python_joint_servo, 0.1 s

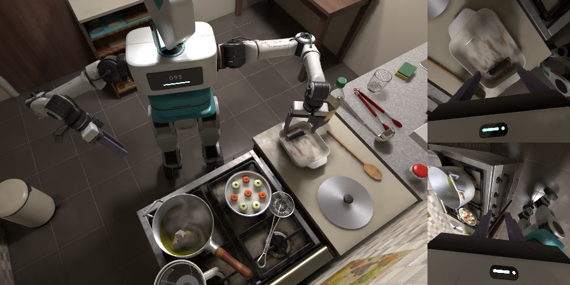R joints 34 72 -2 131 -71 95 -65, 344 -239 1103, 20 46 -86, -84 -38 -40, 40. L joints 122 103 -113 116 -92 102 0, 301 496 989, -1 1 -100, -25 -97 0, 107. Torso joints 398. Base. Camera 846 41 1978, -48 7 -88, 16 99 -1
right.servo_j([0.594, 1.248, -0.037, 2.292, -1.245, 1.665, -1.130])
right.gripper.move(0.040)
left.servo_j([2.138, 1.790, -1.964, 2.021, -1.612, 1.775, 0.000])
left.gripper.move(0.107)
torso.move(0.398)
base.move(0.000, 0.000, 0.000)

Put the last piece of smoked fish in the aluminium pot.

left.servo_j([2.123, 1.798, -1.949, 2.031, -1.612, 1.774, 0.154])
